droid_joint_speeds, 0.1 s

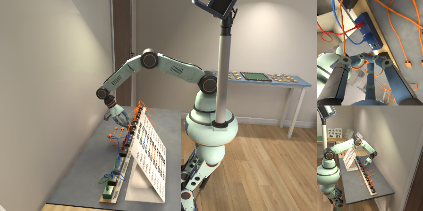R joints -7 59 71 5 78 66, 477 81 108, -54 4 -84, 39 -88 -29, 4, tips 0 -14 147, 0 0 145, -13 10 147. Torso joints 313. Base. Camera 188 1374 843, 6 -91 -41, -100 -8 4

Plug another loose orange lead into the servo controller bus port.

[-0.03, 0.14, -0.08, -0.05, -0.02, 0.03, 1.00, 0.000, 0.000, 0.000, 0.000, 0.000, 0.000, 0.000, 0.000, 0.000, 0.000, 0.000, 0.000, 0.00]
